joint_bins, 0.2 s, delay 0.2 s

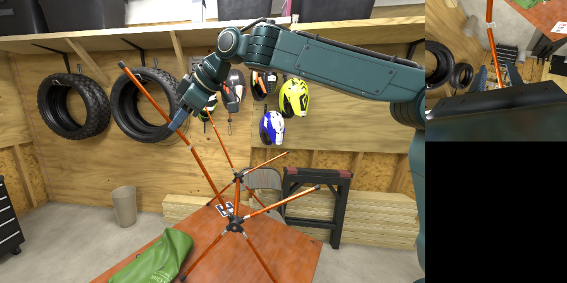R joints -32 13 63 13 58 -38, 498 265 588, 66 27 -70, -68 62 -40, 42. Camera 95 444 643, 78 -58 -25, -59 -80 0

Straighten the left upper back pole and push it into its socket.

128 131 129 128 124 128 5
